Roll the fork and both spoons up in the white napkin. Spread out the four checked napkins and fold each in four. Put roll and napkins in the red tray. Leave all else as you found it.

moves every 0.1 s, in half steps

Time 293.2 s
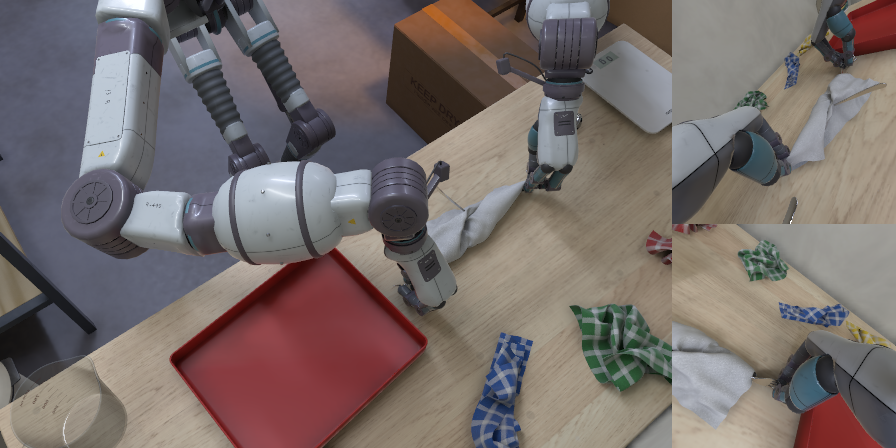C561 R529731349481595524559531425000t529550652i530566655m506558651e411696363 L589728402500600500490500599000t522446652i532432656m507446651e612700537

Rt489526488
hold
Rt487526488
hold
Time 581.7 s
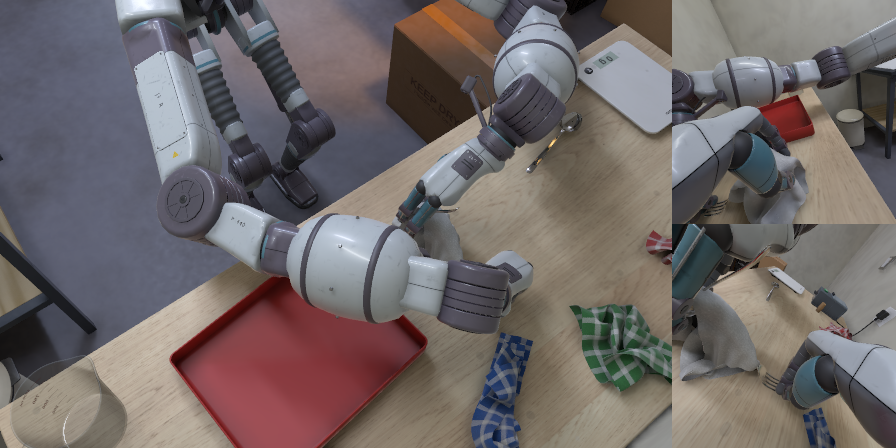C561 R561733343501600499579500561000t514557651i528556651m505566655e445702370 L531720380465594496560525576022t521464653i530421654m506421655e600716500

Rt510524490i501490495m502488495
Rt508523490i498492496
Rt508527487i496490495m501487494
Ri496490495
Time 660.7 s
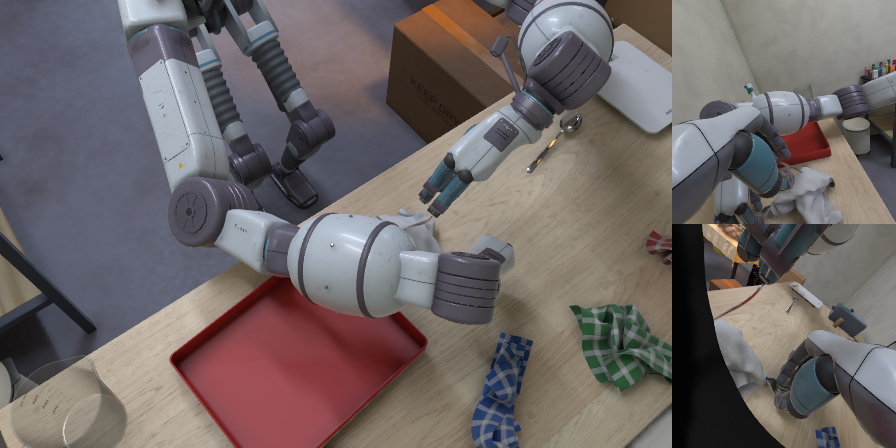C561 R555732349500600500567500574012t521542653i530574654m506574654e446712373 L537694374464593496558525578022t521463653i529421655m506421654e600700492

hold
hold
R500528498
R500534496
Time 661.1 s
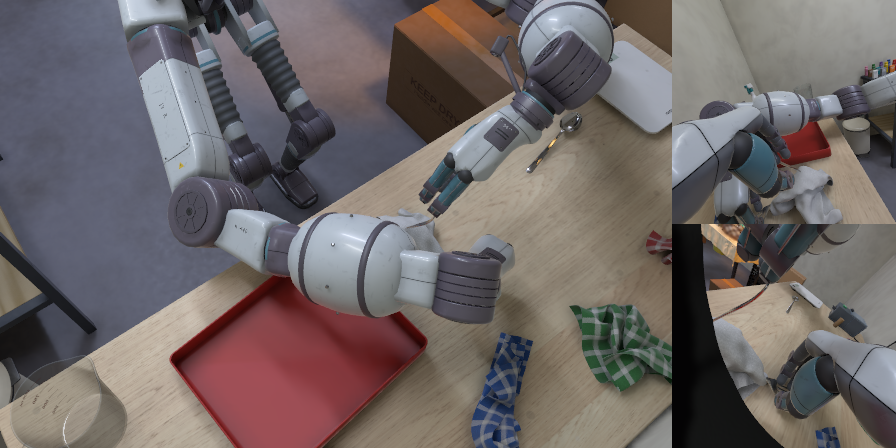C561 R555732349501600500567500574012t521542653i530574654m506574654e447712373 L537694374464593496558525578022t521463653i529421655m506421654e600700492

R498538496i500501501
R498542496
R498544496m500510505
R499544494
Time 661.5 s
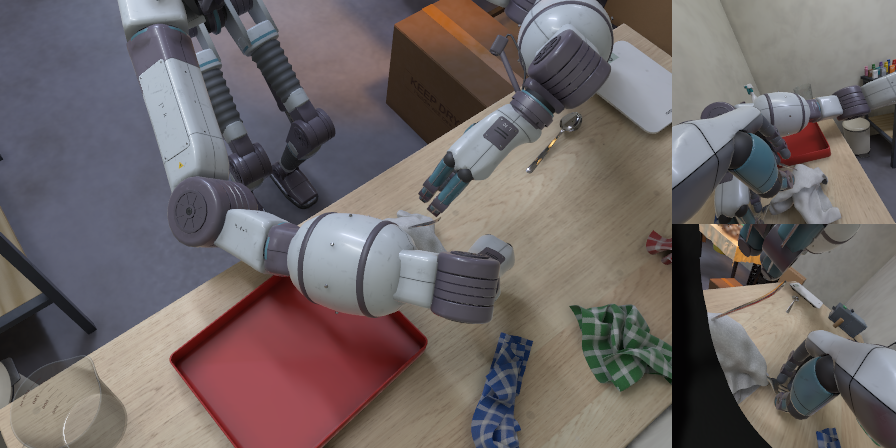C561 R556733350501600500567499574014t521540653i530577655m506573653e446712373 L537694374464593496558525578022t521463653i529421655m506421654e600700492

R497546494i500497500
R497548494t501502500
Rm500511506
Ri499496499
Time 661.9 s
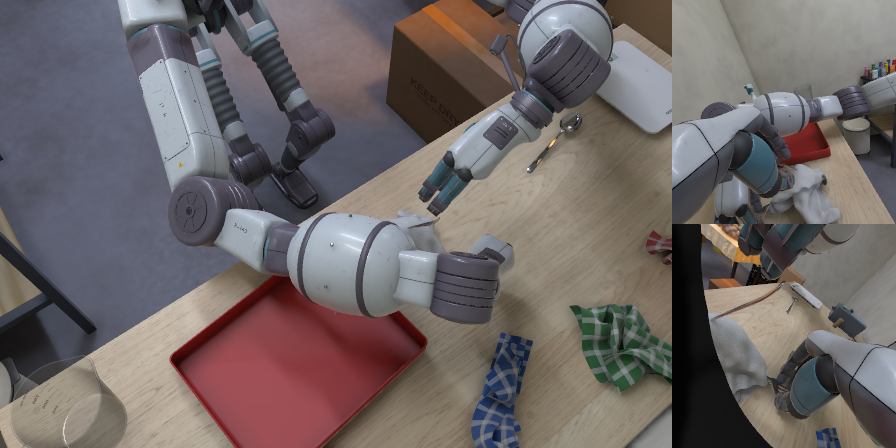C561 R556733350502600500567499574014t521540654i530577656m506573653e446713373 L537694374464593496558525577022t521463653i529421655m506421654e600700492

R498550496
Rt502503499i499495498m500512506
Ri500495498
Ri500494499m499513507
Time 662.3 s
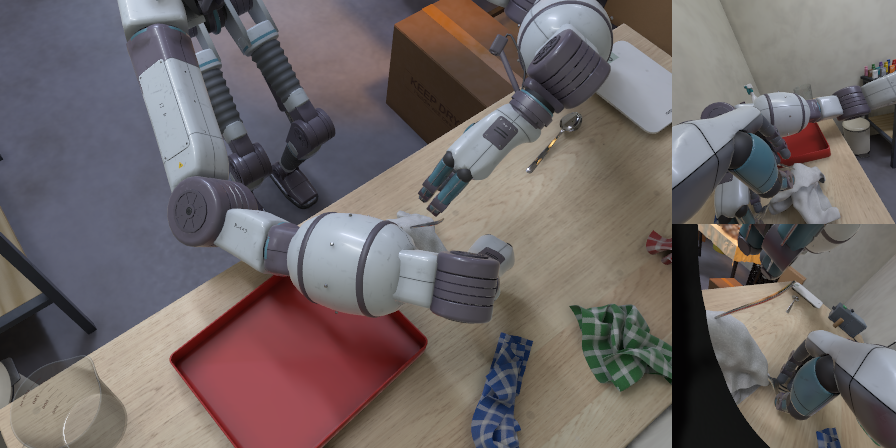C561 R556733350501600499567499574014t520540653i530577655m506573653e446713373 L537694374464593496558525577022t521463653i529421655m506421654e600700492

Ri500493499
Ri500496499m500505503
R497550494t502507499i500495498m500501501
Rm500501500
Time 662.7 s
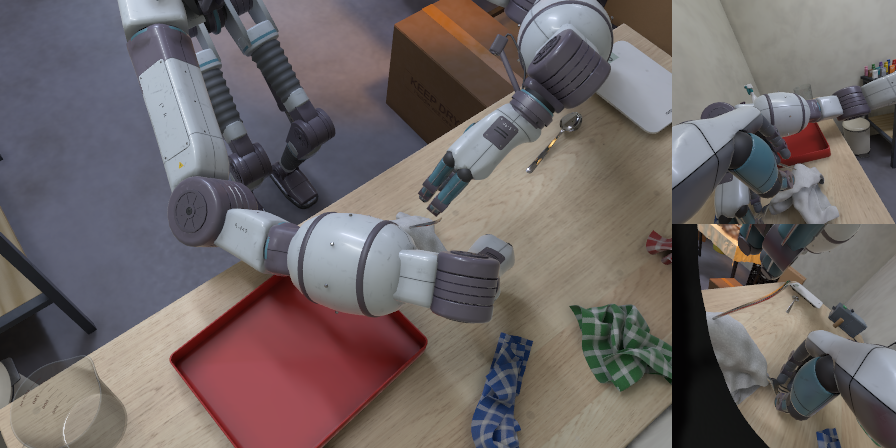C561 R556733350501600499567499574014t520540653i530576655m506572653e446713373 L537694374464593496558525577022t521463653i529421655m506421654e600700492

hold
hold
hold
hold
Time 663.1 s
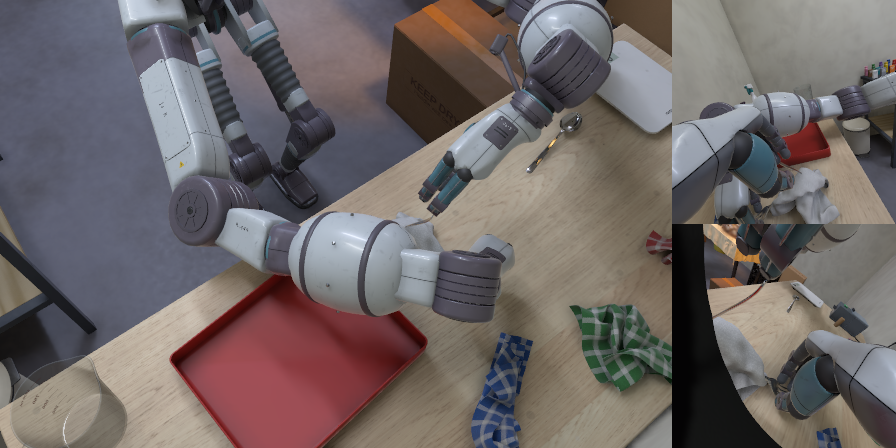C561 R555733350500600499567500574013t520541653i530577655m506571652e447712373 L537694374464593496558525577022t521463653i529421655m506421654e600700492

hold
hold
hold
hold
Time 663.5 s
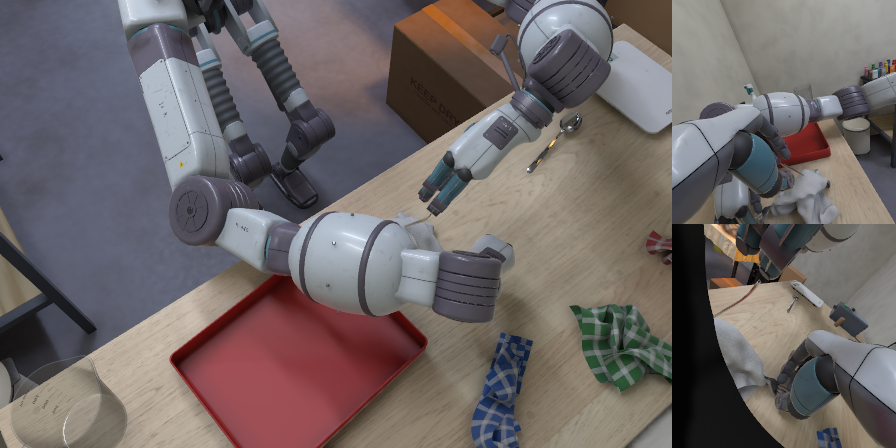C561 R555733350500600499567500574012t520541653i530577655m506570651e447712373 L537694374464593496558525577022t521463653i529421655m506421654e600700492

hold
hold
hold
hold
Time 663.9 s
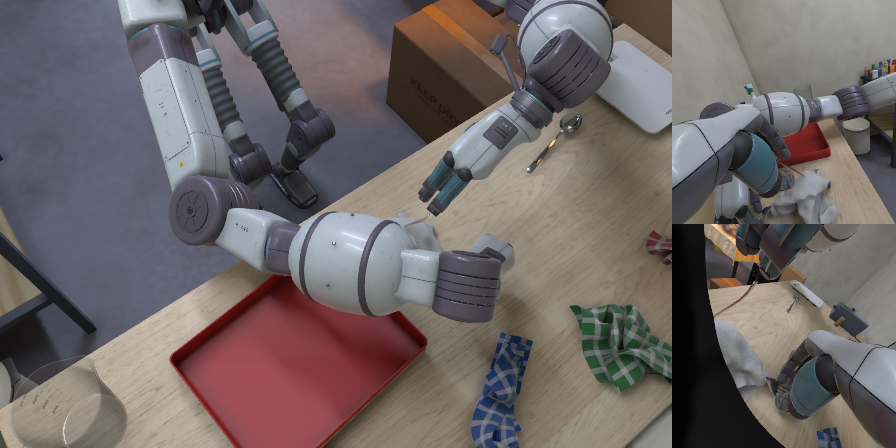C561 R555733350500600499567500574012t520541653i530576655m506570651e447712373 L537694374464593496558525577022t521463653i529421655m506421654e600700492

hold
hold
hold
hold
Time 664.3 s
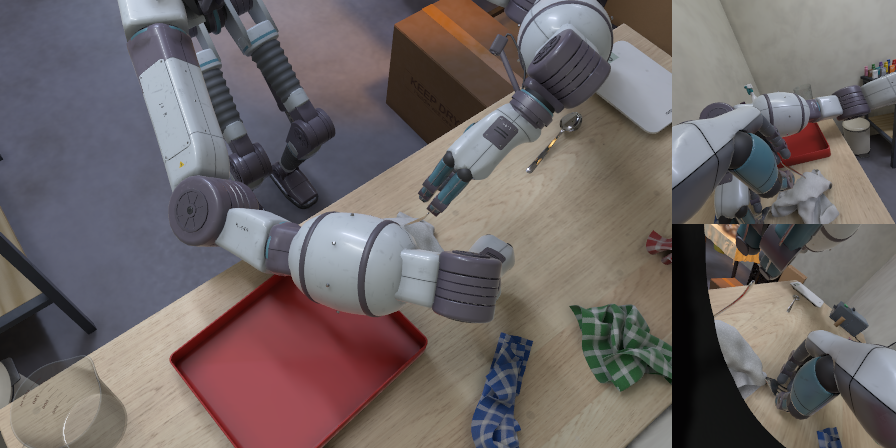C561 R555733350500600499567501574011t520542653i530576655m506570651e447712373 L537694374464593496558525577022t521463653i529421655m506421654e600700492

hold
hold
hold
hold
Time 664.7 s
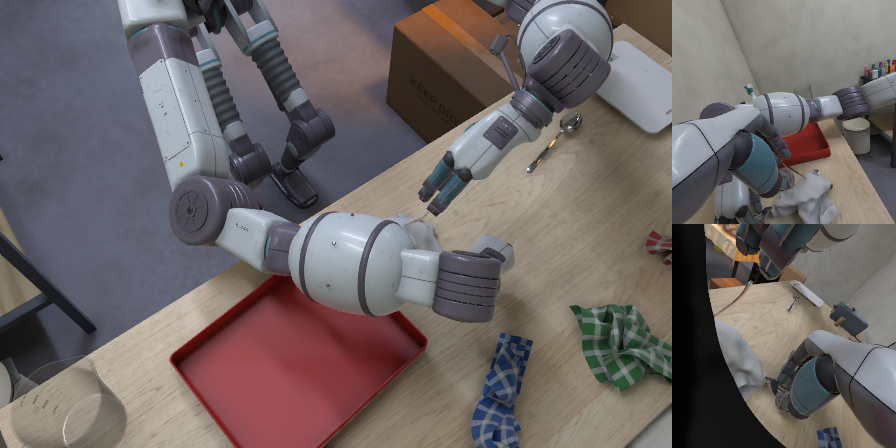C561 R555733350500600499567501574011t520542653i530576655m506570651e447712373 L537694374464593496558525577022t521463653i529421655m506421654e600700492

hold
hold
hold
hold
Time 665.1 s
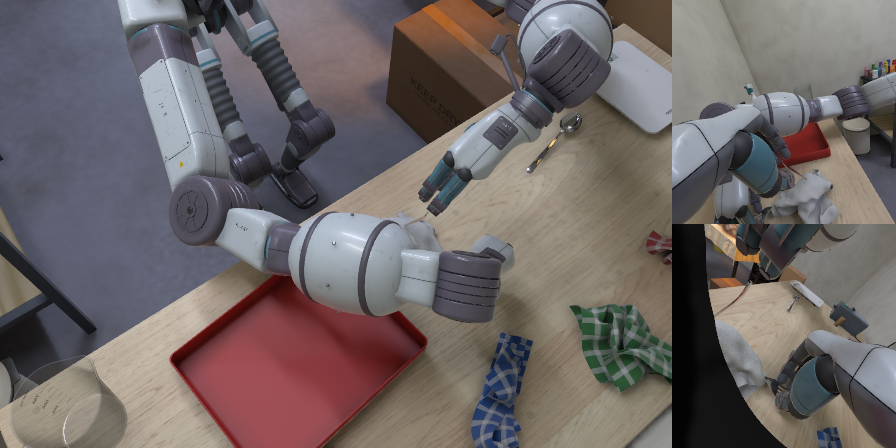C561 R555733350500600499567501574011t520542653i530576655m506570651e447712373 L537694374464593496558525577022t521463653i529421655m506421654e600700492

hold
hold
hold
hold
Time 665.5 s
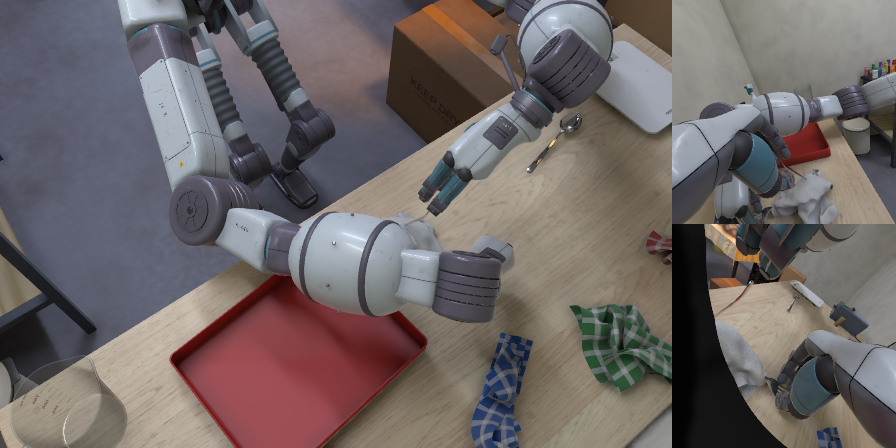C561 R555733350500600499567501574011t520542653i530576654m506570651e447712373 L537694374464593496558525577022t521463653i529421655m506421654e600700492

hold
hold
hold
hold
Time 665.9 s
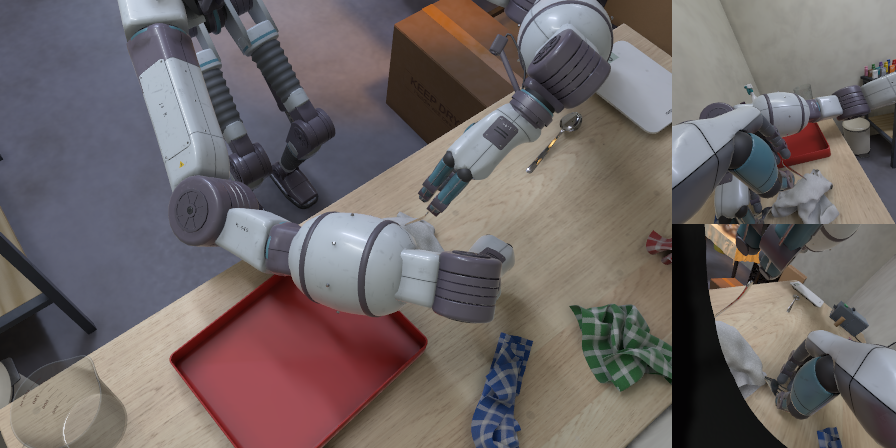C561 R555733350500600499567501574011t520542653i530576654m506570651e447712373 L537694374464593496558525577022t521463653i529421655m506421654e600700492

hold
hold
hold
hold
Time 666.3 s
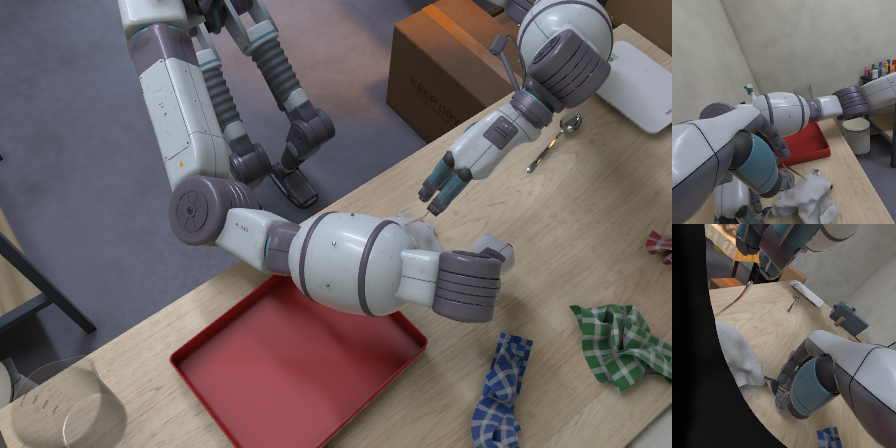C561 R555733350500600499567501574011t520542653i530576654m506570651e447712373 L537694374464593496558525577022t521463653i529421655m506421654e600700492

hold
hold
hold
hold
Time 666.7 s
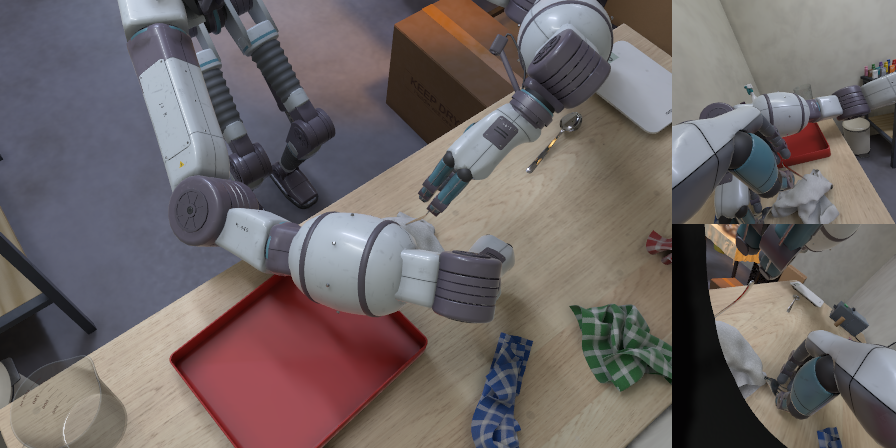C561 R555733350500600499567501574011t520542653i530576654m506570651e447712373 L537694374464593496558525577022t521463653i529421655m506421654e600700492

hold
hold
hold
hold
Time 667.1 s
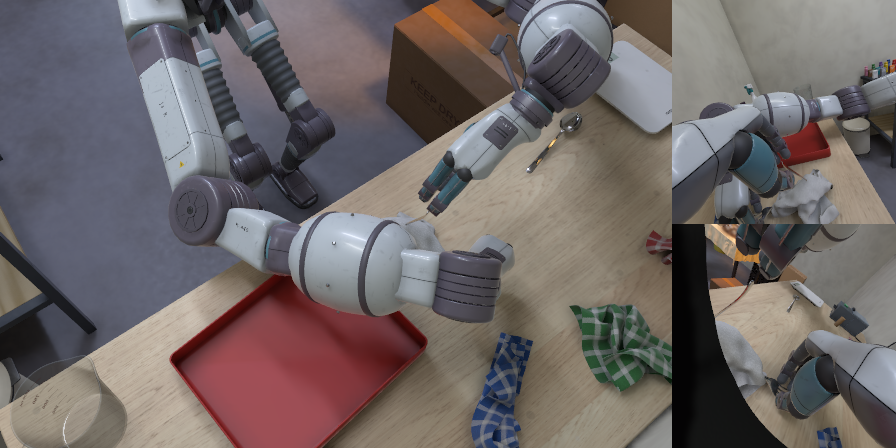C561 R555733350500600499567501574011t520542653i530576654m506570651e447712373 L537694374464593496558525577022t521463653i529421655m506421654e600700492

hold
hold
hold
hold
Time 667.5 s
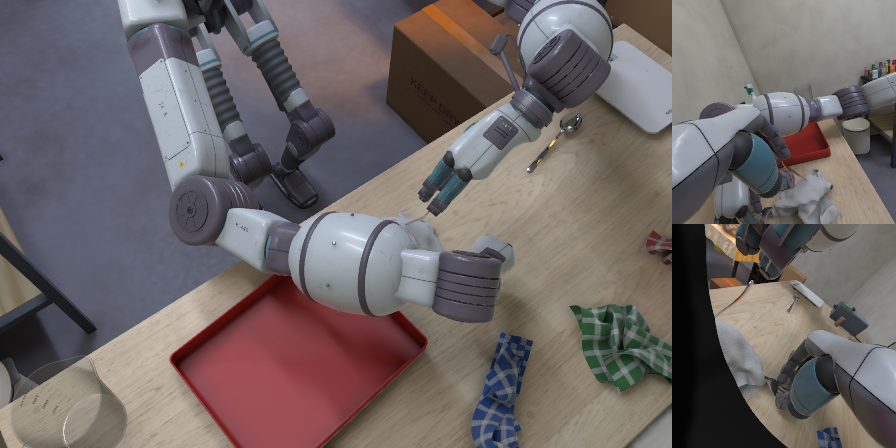C561 R555733350500600499567501574011t520542653i530576654m506570651e447712373 L537694374464593496558525577022t521463653i529421655m506421654e600700492

hold
hold
hold
hold
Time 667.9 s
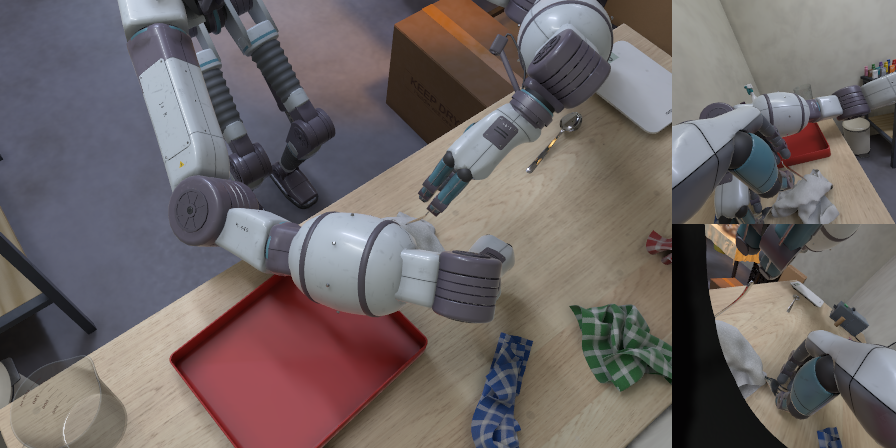C561 R555733350500600499567501574011t520542653i530576654m506570651e447712373 L537694374464593496558525577022t521463653i529421655m506421654e600700492

hold
hold
hold
hold
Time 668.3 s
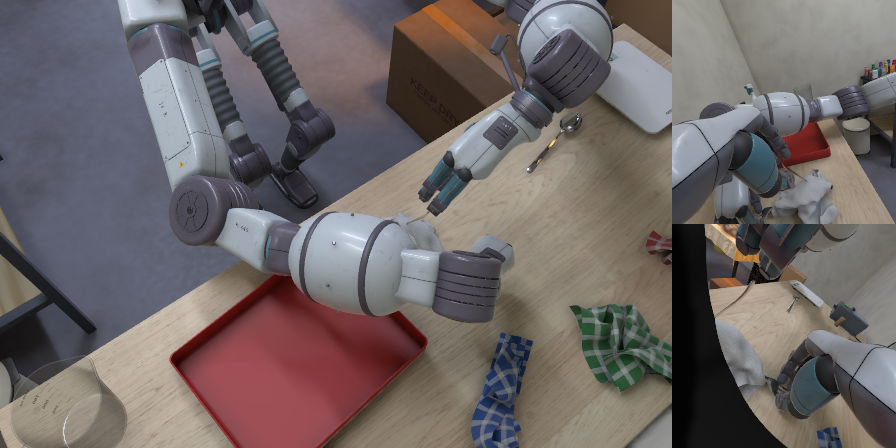C561 R555733350500600499567501574010t520542653i530576654m506570651e447712373 L537694374464593496558525577022t521463653i529421655m506421654e600700492

hold
hold
hold
hold
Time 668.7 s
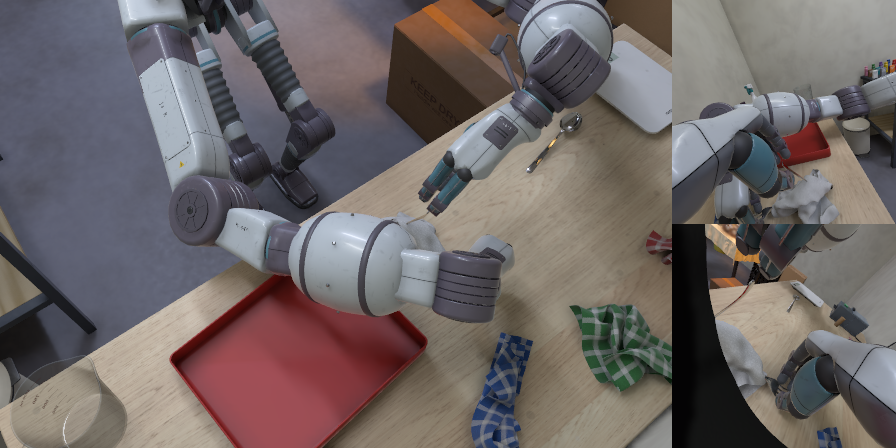C561 R555733350500600499567501574010t520542653i530576654m506570651e447712373 L537694374464593496558525577022t521463653i529421655m506421654e600700492

hold
hold
hold
hold
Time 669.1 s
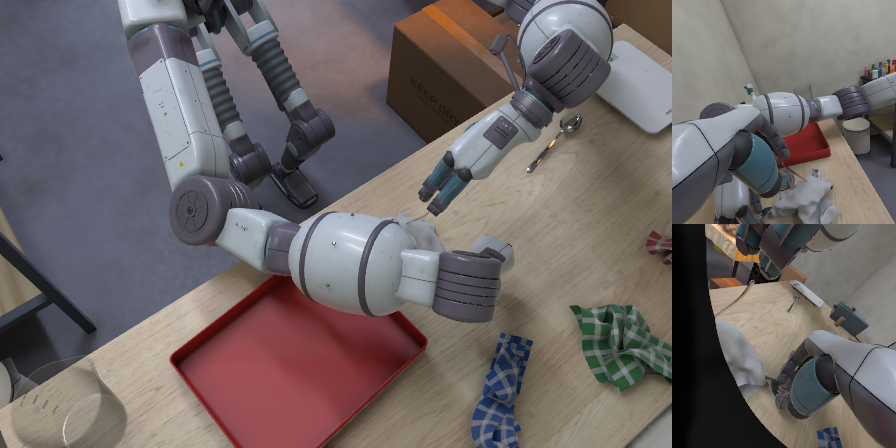C561 R555733350500600499567501574010t520542653i530576654m506570651e447712373 L537694374464593496558525577022t521463653i529421655m506421654e600700492

hold
hold
hold
hold
